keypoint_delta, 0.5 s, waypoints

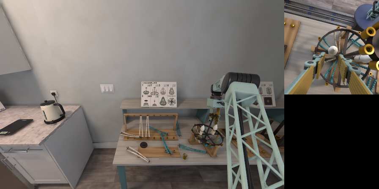R 717 655 739, -1 94 -34, -99 -5 -10, 42. Base. Camera 881, 0 42 91, 100 0 0

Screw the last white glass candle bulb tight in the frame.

R491527483515488480515494479 B500500500
